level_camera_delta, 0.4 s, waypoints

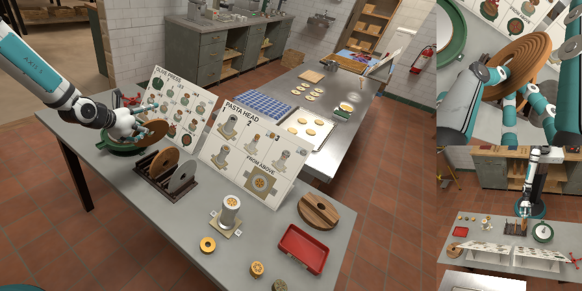R -204 517 674, 45 64 62, 62 28 -73, 7, tips 0 -12 146, 98 -32 141, 7 10 146, -6 10 146, -93 -30 144. Base. Camera 739, 9 63 77, 99 -14 0

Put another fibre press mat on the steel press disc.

R453467539538533519493t500518488i502499498m492485490r508486490l503501502 B500500500
